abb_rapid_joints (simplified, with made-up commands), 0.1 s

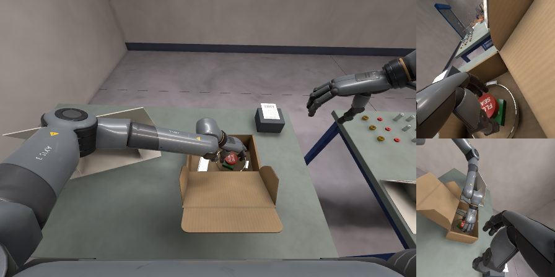R joints 92 113 -90 116 141 -61 -57, 468 -338 330, 2 7 -100, 39 92 7, 63, tips 17 7 124, 27 86 125, 6 87 125, -16 87 121. L joints 70 32 -95 95 65 -28 10, 498 -102 41, 0 0 -100, -23 97 0, 67, tips 17 -5 124, 27 -87 125, 6 -89 125, -16 -87 121. Torso joints 692. Base. Head 0 52. Camera 125 0 660, 61 0 -79, 0 -100 0
T_ROB_R: MoveAbsJ [92.4,112.7,-89.6,115.7,140.5,-60.6,-56.5], v10, fine, tool0;
T_ROB_R: g_MoveTo 63.3;
T_ROB_R: Set_thumb [16.9,6.9,123.5];
T_ROB_R: Set_index [27.2,86.3,124.5];
T_ROB_R: Set_middle [5.6,87.0,125.0];
T_ROB_R: Set_ring [-16.2,86.8,121.0];
T_ROB_L: MoveAbsJ [69.5,32.3,-95.1,95.0,65.2,-28.1,9.7], v10, fine, tool0;
T_ROB_L: g_MoveTo 66.9;
T_ROB_L: Set_thumb [17.0,-4.7,123.8];
T_ROB_L: Set_index [27.3,-87.4,124.9];
T_ROB_L: Set_middle [5.6,-88.7,125.0];
T_ROB_L: Set_ring [-16.2,-86.8,121.2];
Set_torso [692.1];
Set_base [0.0,0.0,0.0];
Set_head [-0.1,52.0];

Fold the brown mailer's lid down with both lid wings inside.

T_ROB_R: g_MoveTo 63.5;
T_ROB_R: Set_thumb [16.8,7.0,123.6];
T_ROB_R: Set_index [27.4,85.7,124.5];
T_ROB_R: Set_middle [5.6,86.7,125.0];
T_ROB_R: Set_ring [-16.5,87.0,121.0];
T_ROB_L: g_MoveTo 68.5;
T_ROB_L: Set_thumb [17.0,-4.1,123.8];
T_ROB_L: Set_index [27.5,-88.7,124.8];
T_ROB_L: Set_middle [5.6,-90.0,124.9];
T_ROB_L: Set_ring [-16.0,-89.5,121.0];
